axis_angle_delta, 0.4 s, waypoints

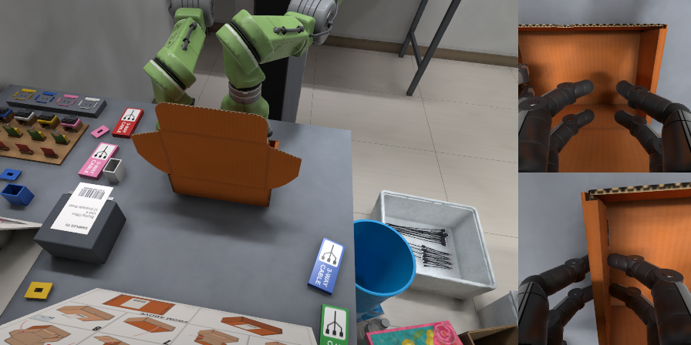R 568 -145 37, 0 -7 -100, 4 100 -7, 8, tips 19 -13 144, 18 10 144, -18 11 144, -18 -12 144. L 571 12 117, 0 0 -100, 4 100 0, 22, tips 18 19 147, 18 -19 146, -18 -19 146, -18 19 146. Base. Camera 1037 97 634, -61 -7 -79, -15 99 3

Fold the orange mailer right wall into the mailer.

right position: 0.0 0.0 0.0; rotation: -0.17 0.98 -0.11 0.1; gripper: 2.8; thumb: 0.0 -0.9 0.2; index: 0.0 1.3 0.1; middle: 0.0 1.3 0.1; ring: 0.0 -1.1 0.1
left position: 0.0 0.0 0.0; gripper: 2.3; thumb: 0.0 0.0 0.0; index: 0.0 0.0 0.0; middle: 0.0 -0.1 0.0; ring: 0.0 0.0 0.0
base: 0.0 0.0 0.0
